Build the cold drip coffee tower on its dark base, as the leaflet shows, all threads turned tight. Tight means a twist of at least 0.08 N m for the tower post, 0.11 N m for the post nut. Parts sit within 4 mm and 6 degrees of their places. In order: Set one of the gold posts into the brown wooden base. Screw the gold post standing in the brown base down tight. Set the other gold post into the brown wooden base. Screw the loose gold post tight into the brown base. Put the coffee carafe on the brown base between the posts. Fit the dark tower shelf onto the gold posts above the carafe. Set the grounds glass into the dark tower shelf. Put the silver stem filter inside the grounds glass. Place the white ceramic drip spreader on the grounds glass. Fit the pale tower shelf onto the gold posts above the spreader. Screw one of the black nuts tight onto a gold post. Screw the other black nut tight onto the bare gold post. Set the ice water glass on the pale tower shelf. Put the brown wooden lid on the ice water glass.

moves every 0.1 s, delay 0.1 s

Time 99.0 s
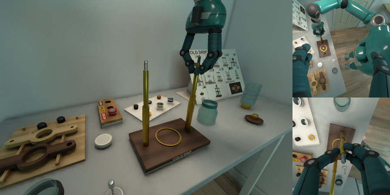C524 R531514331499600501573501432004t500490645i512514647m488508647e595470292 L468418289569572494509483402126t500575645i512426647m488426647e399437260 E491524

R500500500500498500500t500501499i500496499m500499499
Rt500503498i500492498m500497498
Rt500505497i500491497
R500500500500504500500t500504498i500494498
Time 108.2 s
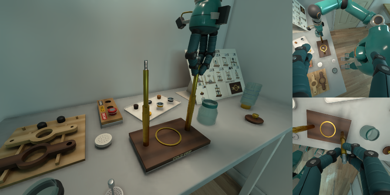C524 R531515330499600501587500549000t500493645i512511647m488505645e595471292 L468417289569572494509483402126t500575645i512426647m488426647e399436261 E491524

R499499503500554500500t500504497i500496498m500501500
R500499503500547500500t500496499i500501499m500507501
R500500501500509500500t500491500i500504500m500510502
R500500499500468500500t500490501i500505500m500510502
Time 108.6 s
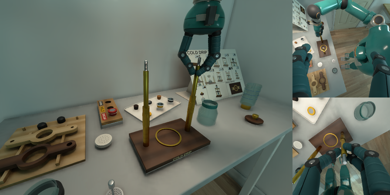C524 R531515331499600501600501498005t500489645i512512646m488509645e595471292 L468418289569572494509483402126t500575645i512426647m488426647e399437260 E491524

R501500499500450500500t500493501i500505500m500510502
R501500499500446500500t500498500i500503500
R501500499500445500500i500501500m500501500
R501500499500446500500e503497499
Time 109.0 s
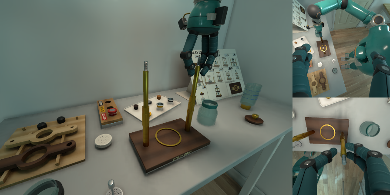C524 R531515330499600501572500569018t500483645i512517647m488518647e595472292 L468418289569572494509483402126t500575645i512426647m488426647e399437260 E491524

R501500499500446500500i500499500
R501500499500446500500
R502500499500446500500
R502500500500445500500
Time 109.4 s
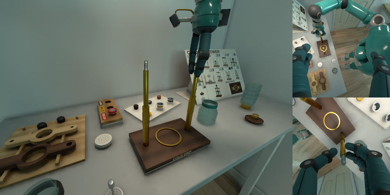C524 R532515330499600501499499600017t500483645i512516646m488517647e596471291 L468418289569572494509483402126t500575645i512426647m488426647e399437261 E491524

R501500501500445500500
R501500501500446500500e502497499
R501500501500446500500
R501499501500446500500
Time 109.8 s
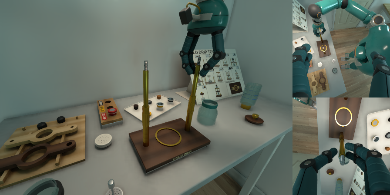C524 R532515330499600501426499568017t500483645i512516646m488517647e596470291 L468418289569572494509483402126t500575645i512426647m488426647e399437261 E491524

R501500501500446500500
R501500502500445500500
R501500502500445500500
R500500501500446500500
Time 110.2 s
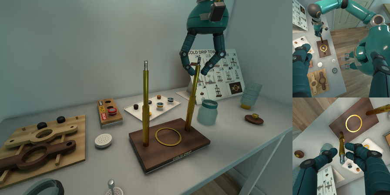C524 R533515331499600501400499492016t500483645i512516646m488517647e596470291 L468418289569572494509483402126t500575645i512426647m488426647e399437261 E491524

R499500501500446500500e500497500
R499500502500445500500
R499500502501445500500
R499501501501446500500
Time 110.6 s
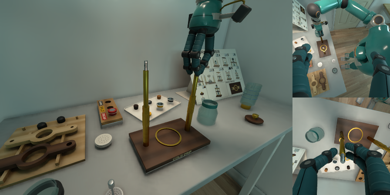C524 R533515332499600501437500422016t500483645i512516646m488517647e596470291 L468418289569572494509483402126t500575645i512426647m488426647e399437261 E491524

R498500500500446500500
R498500500500445500500t500504500i500496500m500495500
R498500500500445500500i500495500m500494500e499497500
R499500500500446500500t500504500i500495500m500494500
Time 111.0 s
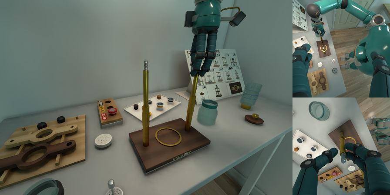C524 R532515332499600500514500401011t500486645i512513647m488514647e595470292 L468418289569572494509483402126t500575645i512426647m488426647e399437260 E491524

R499499500501446500500t500504500i500495500m500494499
R498500499501450500500t500504501i500500499m500494500
R499500499500468500500t500504501i500501500m500494500
Rt500505500
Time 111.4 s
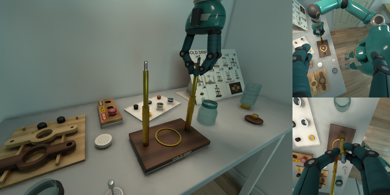C524 R531515331499600501573501432004t500490646i512513647m488507647e595470292 L468418289569572494509483402126t500575645i512426647m488426647e399437260 E491524

Rt500502499i500496499m500498499
R500500500500500500500t500505497i500493498m500497498
Rt500507496i500491497m500496497
R500500500500504500500t500505498i500494498m500499499
R500500501500523500500t500505498i500494498m500499500
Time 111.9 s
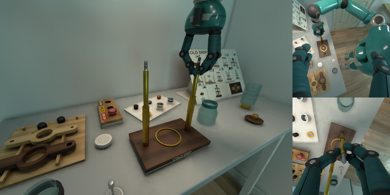C524 R531515331499600501573501431000t500492645i512512647m488504646e595470292 L468418289569572494509483402126t500575645i512426647m488426647e399437260 E491524

R501500501500543500500
R502500500500552500500m500497499e502498500
R502500500500554500500
R501500500499555500500
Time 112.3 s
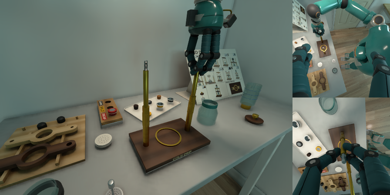C524 R532515332499600501510501400000t500491646i512511647m488504646e595469292 L468418289569572494509483402126t500575645i512426647m488426647e399437261 E491524

R501500499500554500500t500506497
R501500499500554500500
R501500498500555500500e502498499
R500500498500554500500t500507497i500494498m500497499
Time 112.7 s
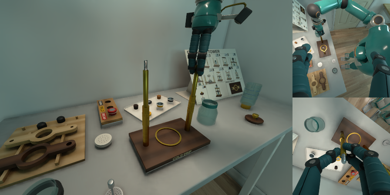C524 R533515332499600501434500425000t500491645i512510647m488503646e596470291 L468418289569572494509483402126t500575645i512426647m488426647e399437261 E491524

R500500498500554501500t500508497
R500500498500554501500
R499500498499554500500
R498500497499554500500
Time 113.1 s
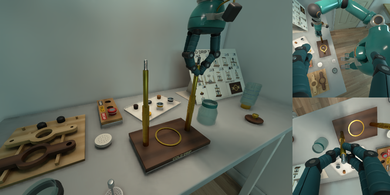C524 R533515331499600501400499497000t500491646i512510647m488503646e596470291 L468418289569572494509483402126t500575645i512426647m488426647e399437261 E491524

R498500497500555500500e501498499
R497500498500554501500
R497499498500554501500
R497500499500554500500
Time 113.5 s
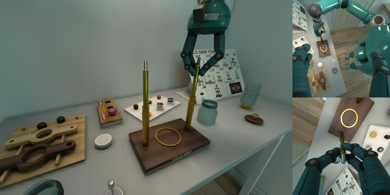C524 R533515330499600501430499571000t500491646i512510647m488503646e597470291 L468418289569572494509483402126t500575645i512426647m488426647e399437261 E491524

R496500499500554500500
R496499500500554501500e499499501
R496500500500555501500e499498501
R496500501500555500500
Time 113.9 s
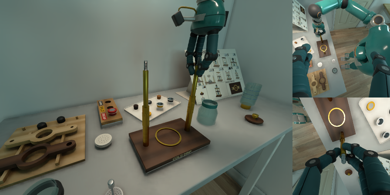C524 R532515330499600501504499600000t500491646i512510647m488503646e596470291 L468418289569572494509483402126t500575645i512426647m488426647e399437261 E491524

R496499501500554500500
R497499502500554500500
R497500502500554500500
R498500503501555500500
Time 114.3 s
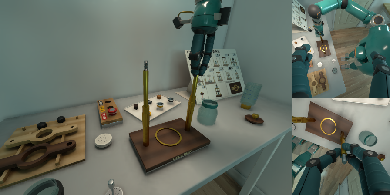C524 R531515330499600500575500566000t500492645i512508646m488505646e595471292 L468418289569572494509483402126t500575645i512426647m488426647e399437261 E491524

R499500503501555500500m500496498e499498500
R500499503500555500500t500501498i500501499m500500499
R500499502500548500500t500491500i500510501m500509500
R501499501500514500500t500485501i500516502m500514500
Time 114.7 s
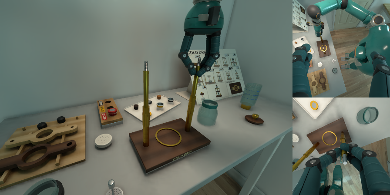C524 R531515331499600501600501493000t500491645i512507645m488509647e595471292 L468418289569572494509483402126t500575645i512426647m488426647e399437260 E491524

R501500499500478500500t500486501i500516502m500514500
R501500498500460500500i500514501m500512500
R500500498500457500500i500505500m500505500
R500500499500457500500i500501500m500501500
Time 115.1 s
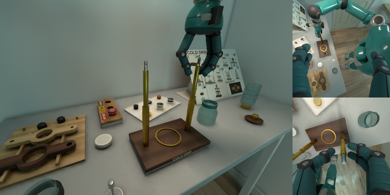C524 R531515330499600501592500539029t500477646i512524647m488523647e595471292 L468418289569572494509483402126t500575645i512426647m488426647e399437260 E491524

R501500499500457500500i500498500m500499500e502497499
R501500499500458500500
R501500499500461500500i500499500
R500501500500475500500
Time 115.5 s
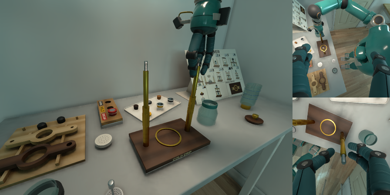C524 R532515330499600501558500582029t500477646i512522647m488523647e595471291 L468418289569572494509483402126t500575645i512426647m488426647e399437260 E491524

R500500500
hold
hold
R501501500501499504500t500496500i500504500m500504500
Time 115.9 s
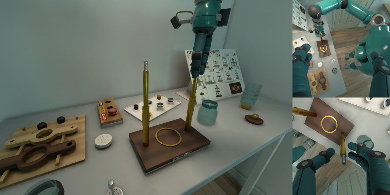C524 R532515330499600501545500589028t500477646i512522647m488522647e595471291 L468418289569572494509483402126t500575645i512426647m488426647e399437260 E491524

R502501501503497508500t500493500i500507500m500507500
R503502500504495511500m500506500
R503502500505494513500
R503503500505494515500
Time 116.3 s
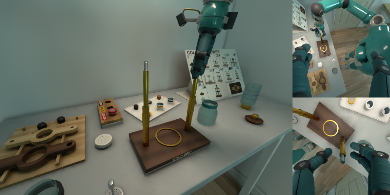C524 R532516330484599506539501592041t500470646i512528647m488529647e604474287 L468418289569572494509483402126t500575645i512426647m488426647e399437260 E491524

R503502500505494515500
R503503500505493515500
R503503501506493516500
R503503501506494516500
